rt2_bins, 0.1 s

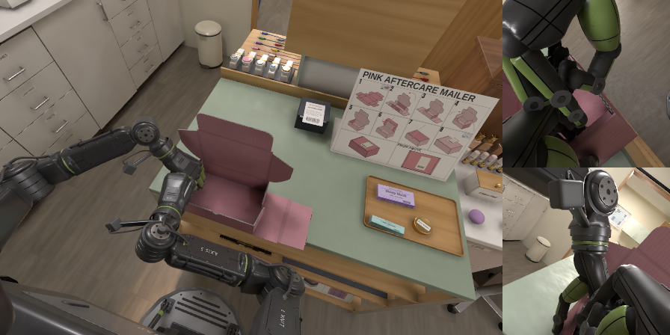R 409 97 960, 48 13 -87, 84 21 50, 0, tips 21 44 80, 17 48 125, 6 43 75, -10 40 66, -22 39 60. L 445 98 897, 0 -1 -100, 11 99 -1, 4, tips 15 -37 123, 21 -57 125, 4 -56 124, -12 -55 120, -27 -55 109. Base. Camera 146 -167 1580, 54 13 -83, 32 -95 5

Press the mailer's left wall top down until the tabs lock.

0 128 128 125 128 128 129 255 128 128 128 128 128 128 128 128 128 128 128 128 128 128 128 128 128 128 128 128 128 254 128 129 129 128 128 128 128 128 128 128 128 128 128 128 128 128 128 128
